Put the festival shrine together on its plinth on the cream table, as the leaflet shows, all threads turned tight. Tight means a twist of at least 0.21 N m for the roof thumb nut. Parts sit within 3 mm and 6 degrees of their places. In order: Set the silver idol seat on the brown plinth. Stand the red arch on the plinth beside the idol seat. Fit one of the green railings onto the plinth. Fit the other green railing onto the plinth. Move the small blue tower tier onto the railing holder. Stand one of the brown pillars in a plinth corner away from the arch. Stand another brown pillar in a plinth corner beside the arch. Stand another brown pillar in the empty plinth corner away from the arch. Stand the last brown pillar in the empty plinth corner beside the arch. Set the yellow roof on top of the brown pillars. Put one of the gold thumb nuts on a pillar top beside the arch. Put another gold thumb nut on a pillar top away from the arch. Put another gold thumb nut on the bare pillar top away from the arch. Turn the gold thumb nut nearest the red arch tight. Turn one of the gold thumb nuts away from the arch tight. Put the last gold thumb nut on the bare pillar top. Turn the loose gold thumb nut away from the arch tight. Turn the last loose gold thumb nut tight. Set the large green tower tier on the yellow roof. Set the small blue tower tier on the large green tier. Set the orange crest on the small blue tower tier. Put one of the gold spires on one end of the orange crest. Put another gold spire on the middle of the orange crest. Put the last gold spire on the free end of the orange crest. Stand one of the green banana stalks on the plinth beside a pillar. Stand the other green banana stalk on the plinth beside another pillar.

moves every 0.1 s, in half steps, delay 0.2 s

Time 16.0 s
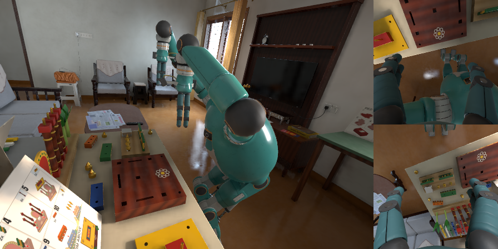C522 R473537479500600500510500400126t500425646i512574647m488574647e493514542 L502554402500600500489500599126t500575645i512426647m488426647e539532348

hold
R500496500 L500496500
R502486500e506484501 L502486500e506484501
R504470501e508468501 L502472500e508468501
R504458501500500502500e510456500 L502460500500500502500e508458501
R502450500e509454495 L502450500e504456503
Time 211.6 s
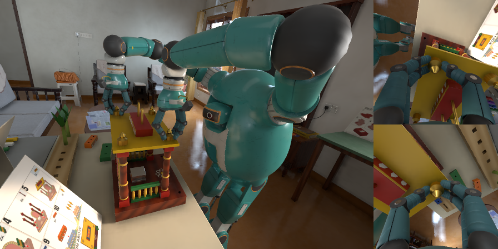C522 R439562415500600500412500547018t500482645i512517646m488518646e463500485 L493561374500600500409500458018t500518645i512483646m488483646e541493317

R498500500500616500500 L501500504500618500500
R498500500500616502500e507480497 L501500504500618500500e495516495
R500500500500614502500 L501500504500618500500
R500500500500614500500 L503500505500618500500
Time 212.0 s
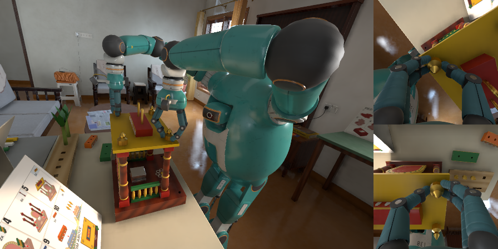C522 R439562415500600500488500599018t500482645i512517646m488518646e465497485 L493561375500600499415500552018t500518645i512483646m488483646e539498316

R498500500500614500500 L504500503502616500500e497516495
R498500500500616500500e509480493 L504500503502616500500
R500500500500616500500 L504500503500616500500
R500500500500614500500 L504500501500618500500
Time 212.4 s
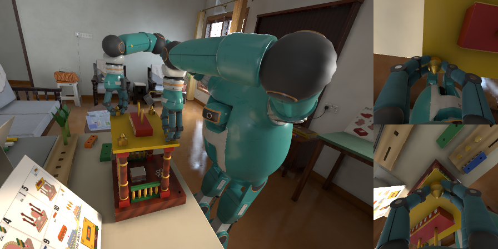C522 R438562415500600500559499581018t500482645i512517646m488518646e466493484 L493561375500600500474500596018t500518645i512483646m488483646e538501315

R500500500500616502500 L504500501500618500500
R500500500500616502500e513476492 L504500501500616500500e496516497
R500500500500614500500 L502500498500616500500
R500500500500614500500 L502500498500618500500
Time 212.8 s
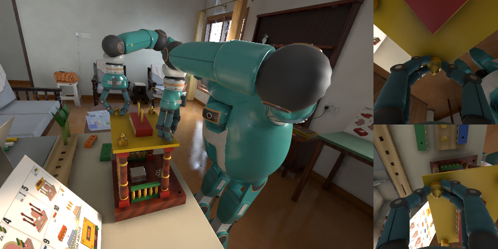C522 R438562416500600500600500508018t500482645i512517646m488518646e468489482 L494561375499600499557501582018t500518645i512483646m488482646e537506314

R500500500500614500500 L502502498500618498500e496516497
R502500500500616500500 L500502498500618498500
R502500500500616500500 L500500498500618500500
R502500500500608500500e517474483 L500500498502610500500
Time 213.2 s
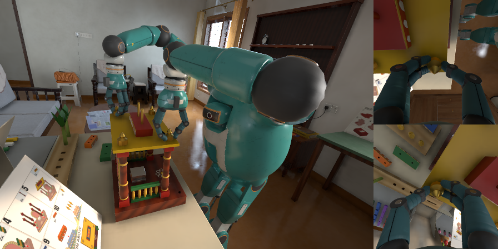C522 R438562416501600500572499431018t500482645i512517646m488517646e471485481 L494561375500600499600500510018t500518645i512483646m488482646e537509314

R500500500500568500500 L500502498500568500500
Rt500519491i500485494m500483494 L500502500500524500500
R498500500500504500500t500521490i500484494m500482493
Rt500515494i500488496m500487496
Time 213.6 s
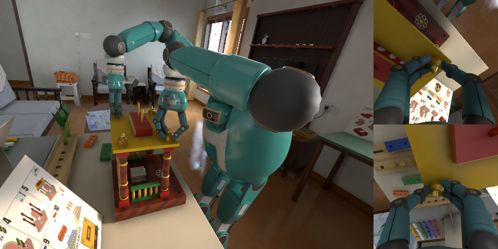C522 R439562416500600500518500402018t500482645i512517646m488517646e473481479 L494561374499600500586500450018t500518645i512483646m488482646e536512313

Rt500512496i500491497m500490497 Lt500484493i500512495m500513495
R500500500500498500500t500504499i500497499m500496499 L500500500t500494498i500504499m500504499
R500500500500492500500t500499500i500501500m500501500 L500500500500494500500t500501500i500499500m500499500
R500500500500474500500t500498500i500502500m500502500 L500500500500474500500t500502500i500498500m500498500e502488502
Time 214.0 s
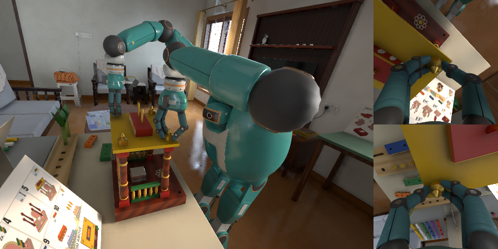C522 R439562416500600500518500402019t500481645i512517646m488518647e473481478 L494561374499600500586500449019t500518645i512483646m488482646e536512313

R498500500500452500500t500497500i500503500m500503500 L500500500500452500500t500503500i500497500m500497500
R498500500500424500500i500503500m500504500 L500500500500422500500t500503500i500497500m500497500
R498498500500400500500t500498500 L500498502500396500500i500497500
R500500500500388500500i500502500 L500498502500386498500e503480505
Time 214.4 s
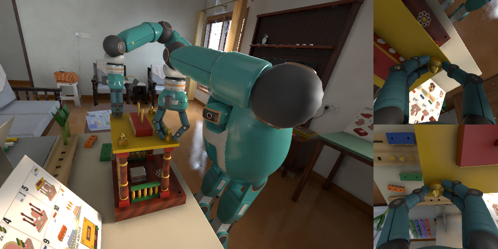C522 R438562416500600500551499414025t500478645i512521646m488521647e472483480 L494561374499600500598501482025t500521645i512480646m488479647e537510313

R500500500500386500500t500498500 L500500502500384500500t500501500i500498500m500499500
R500500498500388500500m500501500 L500500502500384500500t500501500
R498502498500386500500i500501500 L500500500500382500500t500502500
R498500498500386500500 L498500500500382500500i500499500e505478505
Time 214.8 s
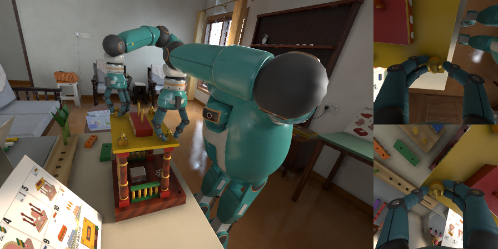C522 R439562416501600500600499490030t500476645i512523647m488523647e469488482 L494561375500600500571500571029t500523645i512477646m488477647e537507314

R500500498500386500500 L498500502500382500500
R500500498500386500500e493514503 L498498502500382500500
R502502498500386500500 L498500500500382500500
R502500498500386500500 L498500498500384500500
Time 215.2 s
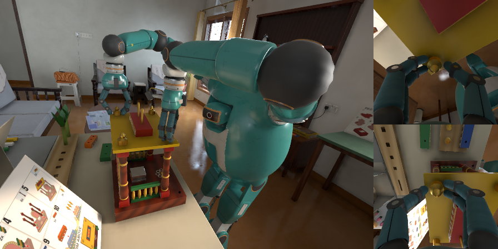C522 R438562415500600500573500568030t500476645i512523647m488523647e466492483 L494561375500600500491500600031t500525645i512477646m488477647e538503315

R502500500500388500500 L498500500500384500500e505478505
R502500500500386500500 L498500500500382500500
R502500500500386500500e495512503 L498500500500382500500
R502500498500386500500 L500500498500382500500
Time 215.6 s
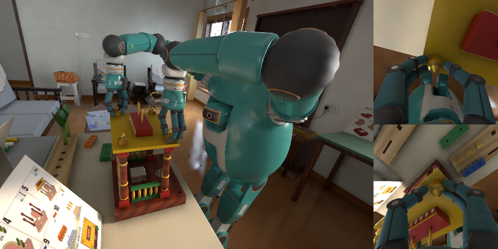C522 R439562415500600500508500600030t500476645i512523647m488523647e465497485 L493561375499600500425500566031t500525645i512477646m488477647e539499316

R502500498500386500500 L500500498500384500500
R502504502500386498500 L501502496500382498500e505480507
R500500502500386498500 L498498498500382500500
R502500502500386500500e495510503 L500498498500382500500
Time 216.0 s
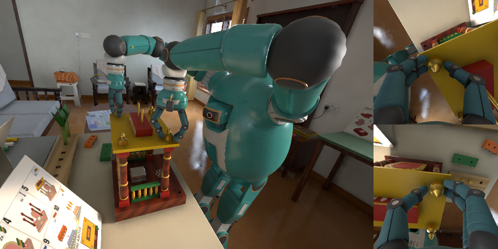C522 R439562415500600500431500573030t500476645i512523647m488523647e463500486 L493561374500600500401500486031t500525645i512477646m488477647e540495317

R502500502500386500500 L502500498500382500500
R500498502500386500500 L502500498500382500500
R500498502498394500500 L502500498500392498500e506476511
R500500502500432500500 L500500500500432498500
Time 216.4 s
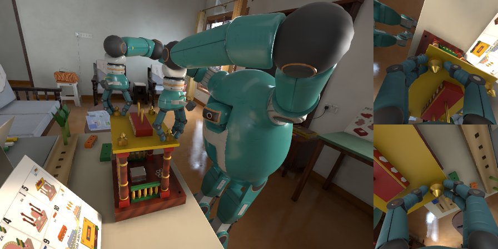C522 R439561416500600500401500486030t500476645i512523647m488523647e462503486 L494561374499600500457500410031t500525645i512477646m488477647e542491318

hold
R500502498 L500502500500496500500
hold
hold
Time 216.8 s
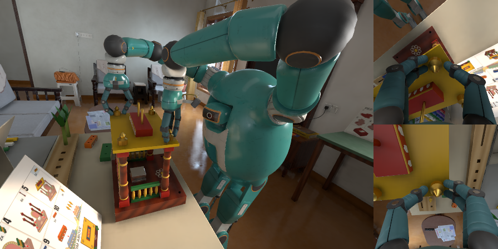C522 R439562416500600500406500467030t500476645i512523647m488523647e462504487 L494561374500600500476500403031t500525645i512477646m488477647e542488319

Rt500504500i500496500m500495500 Lt500497500i500504500m500504500
R500500498t500505500i500495500m500494500 Lt500496500m500505500
Rt500505500i500495500 Li500505500m500505500
Rt500505500i500495500 Lt500496500i500505500m500505500
R500500498t500501500i500495500m500500499 Lt500496500i500505500m500501500
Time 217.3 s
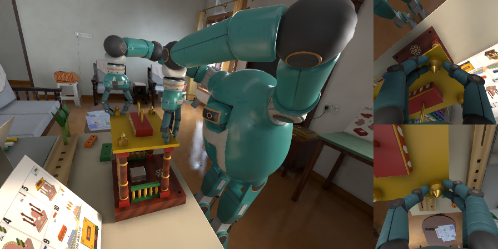C522 R439562416500600500406500467023t500479645i512520647m488520647e462504486 L494561374500600500476500403025t500522645i512480646m488480647e542488319

Rt500505498i500497499m500495498 L500500498t500499501i500499500
Rt500513494i500490496m500488495 Lt500493498i500506498m500507498
R500500500500502500500t500517493i500488495m500485495 L500500498500504500500t500485494i500512496m500514495
R500498500500516500500 L500500500500518500500t500485493i500514495m500515494
R500498498500536500500 L500500500500536500500t500484493i500514495m500516494
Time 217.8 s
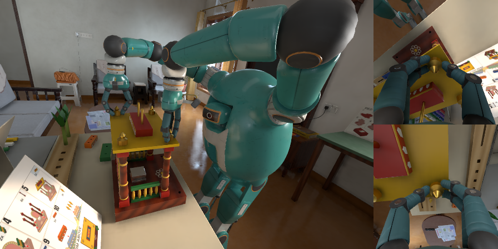C522 R439562415500600500405500468019t500482645i512517646m488518646e462504486 L494561374500600500475500403020t500519645i512482647m488482647e542489319

R500498498500570500500e505488497 L500500500500566500500i500514495
R500498498498602500500 L500500500500592500500t500484493m500515495
R501500496500616500500 L500500500500604500500
R501500496500618500500t500517493i500488495m500485495e505484495 L500500502500608500500
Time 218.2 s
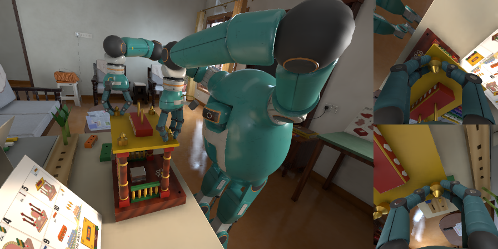C522 R439562415500600500401500516019t500482645i512517646m488518646e463502486 L494561374500600500435500424018t500518645i512483646m488483646e542491318

R501500496500616500500t500519492i500486495m500484495 L500500502500608500500t500481492i500515494m500516494
R500500498500618500500t500521491i500484494m500482494 L500500502500608500500e495514495
R498500498500618500500t500522490m500481493 L500500502502606500500t500479490i500517493m500518493
R498500498500620500500t500521490i500483493e509480495 L500500502502608500500
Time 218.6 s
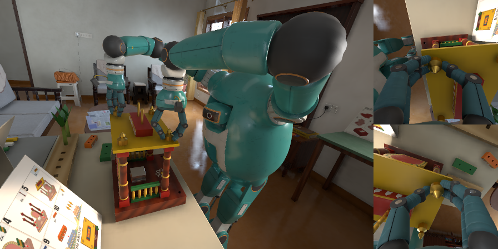C522 R439562415501600500459500591018t500483645i512517646m488518647e464499485 L493561374500600499400500504018t500518645i512483646m488483646e540495317

R500500500500618500500 L502500502500608500500t500478490i500518493
R500500500500616500500 L502500502500608502500
R500500500500618500500 L502500502502608500500e499514494
R498500500500618502500t500519491i500485494m500483493 L502500500502606500500m500519493
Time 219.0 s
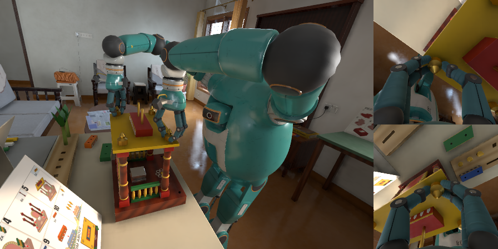C522 R439562415501600500544500590018t500483645i512517646m488518647e465495484 L493561375500600499434500575018t500518645i512483646m488483646e539499316

R498500500500618502500t500520491i500484494m500482493 L502500500500606500500
R500500500500618500500t500521490i500483493m500481492e511476492 L504500501500608500500
R500500500500618500500m500481493 L502500500500608500500
R500500500500620500500 L502500500502608500500e499512496
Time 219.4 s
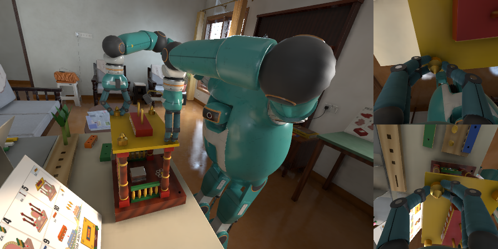C522 R438562415501600500594499535018t500483645i512517646m488518646e467491483 L494561375500600499496501600018t500518645i512483646m488483647e538503315

R500500500500620500500 L504500501502608500500
R500500498500612502500 L504500499500608500500t500481491i500516494m500517493
R501500496500570502500 L502500498500608500500t500479490i500518493m500519492
Ri500486494m500480492 L502500498500602500500e498512498
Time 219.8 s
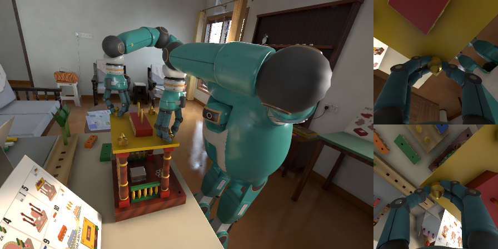C522 R439562416501600500588500453017t500483645i512515646m488519647e469487481 L494561375499600499569501572018t500518645i512483646m488483647e538506314

R497500495500506500500 L502500498500564498500
L502500498500524498500
hold
hold
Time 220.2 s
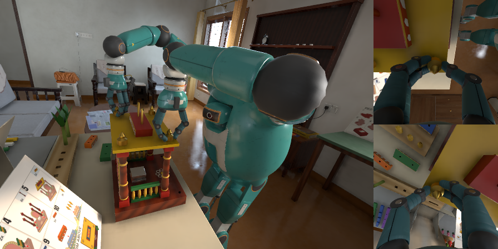C522 R439562416501600501582500443017t500483645i512515645m488519647e470486481 L494561375500600499595501532018t500518645i512483646m488483647e537508314

R497500493498524502500 L502500498500524500500
R497500495498548502500 L502500498500546500500
R497500493500558502500i500488495m500478492 L502500498502556498500
R495498493500556500500i500491496 L502502498502556498500
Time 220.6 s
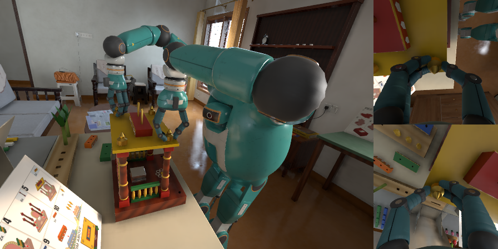C522 R439562417501600500568500427016t500483645i512512645m488520647e470486481 L494561374499600499599501512018t500518644i512482646m488483647e537509314

R493498493498536500500 L502502502500538498500
R491498492498516502500i500495498m500477491 L501500504i500521492m500516494
hold
hold
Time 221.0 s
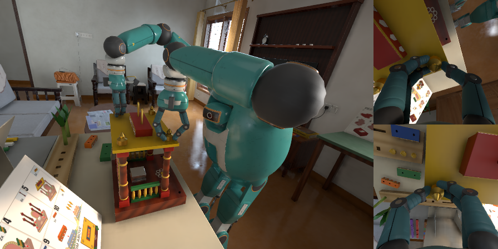C522 R440562417501600500552500414015t500483645i512510644m488520647e471484481 L494561374500600499600500491017t500517644i512481647m488485646e537510313

L501502504502524500500e500496502
Re503496492 L501502504502544500500
L501502504500546498500t500480491i500523491m500514494
L503502507500536498500
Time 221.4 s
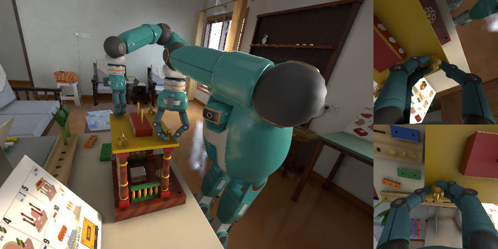C522 R440562417501600501551500414015t500483645i512509644m488520647e471484480 L494561373499600499597501477016t500517644i512480647m488487646e537510313

hold
Ri500492495m500479492 L503500509502508498500i500524490m500510495
hold
hold
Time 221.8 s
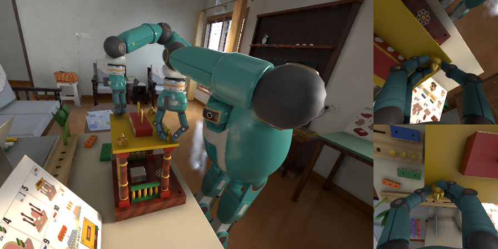C522 R440562417501600501551500414014t500483645i512509644m488520647e471484480 L494561373499600499593500463016t500517644i512480647m488488646e537511313

Rt500516493i500494497m500484495 Lt500485494i500519493m500508497
R491496492t500506498i500498499m500494499 L505498509t500495498i500507498m500503499
Rt500499500i500501500m500501500 Lt500501500i500499500m500499500
R491494492t500498500i500503500m500502500 L503494509t500502500i500498500m500498500
Rt500497500i500504500m500503500 L503474509t500503500i500498500m500497500
R491490494t500497500i500506500m500504500 L503450507500500500500t500504500i500497500m500496500
R491470494t500487500i500519502m500511500 L508432487500486500500t500510501i500494500m500489499
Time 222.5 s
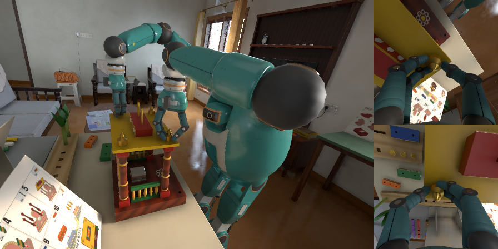C522 R440562416501600501551500414019t500480645i512510644m488522647e472483480 L494561373500600500592500462021t500519644i512477647m488485647e537510313

R492452499500498500500t500477500i500528501m500518500 L512434461500468500500t500508501i500495500
R491430507500488500500t500474500i500535500m500523500 L521468433500454500500t500506501i500497499
R486422522500478500500t500483500i500523500m500516499 L533508410500446500500
R466444547500470500500i500511500 L536532403500442498500e595506453
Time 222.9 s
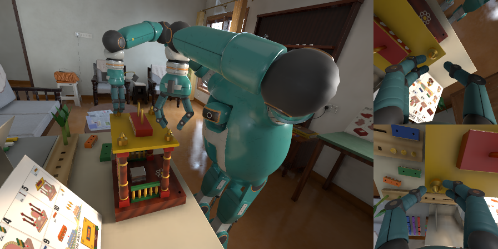C522 R438555416501600500552499415052t500464646i512531646m488534647e473481481 L496547369499600500597501476037t500527645i512472647m488475646e544505310

R448478571502462500500i500501500 L537540401500440498500t500501500
R443526576502460500500 L534542404500440500500
R446558568500458500500m500501500 L534544404498442500500
R458582556500458500500 L534542404498442500500
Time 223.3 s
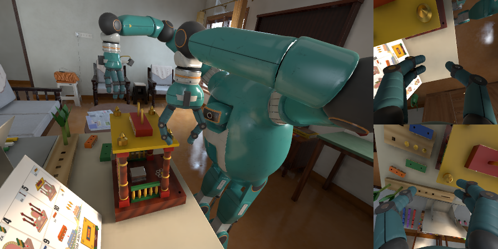C522 R428547429500600500574500432078t500452645i512548646m488546646e472483489 L505555345500600500597500525040t500529645i512472646m488472646e565507301

R464590545500460500500 L534540406500444500500
R470596538500460500500e481542517 L529534422500452500500
R474598534500460500500 L520526440498464500500
R476600533500460502500 L509514467498480500500
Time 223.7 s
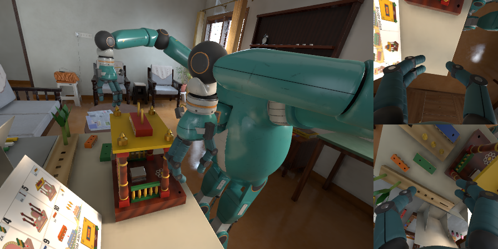C522 R420566439501600500591499458078t500452645i512547646m488547646e467493496 L512564326500600500579500561040t500529645i512472646m488472646e582509299

R477602529500460502500 L504504490
R477604529500458500500
R477604529500458500500
R479602527500460502500
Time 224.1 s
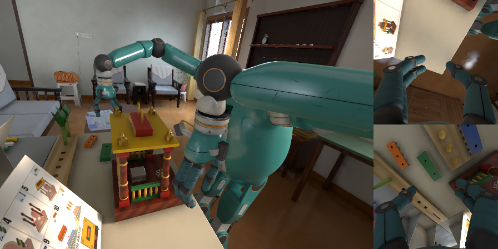C522 R415588446501600500599499487078t500452645i512547646m488547646e463504498 L514566322500600500573500568040t500529645i512472646m488472646e585509299

R482604523500460502500 L500500500
R485602520500460500500
R488596514500464500500
R493574507500476502500
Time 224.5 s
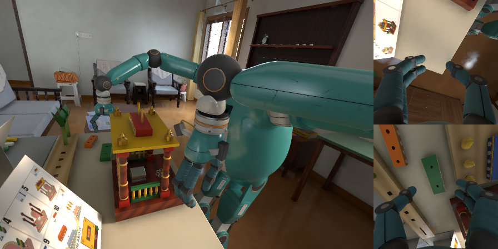C522 R411611451501600500598499518078t500452645i512547646m488547646e459519497 L514566322500600500573500568040t500529645i512472646m488472646e585509299

R499550504500488502500
R500524500
R500510500500498500500
hold
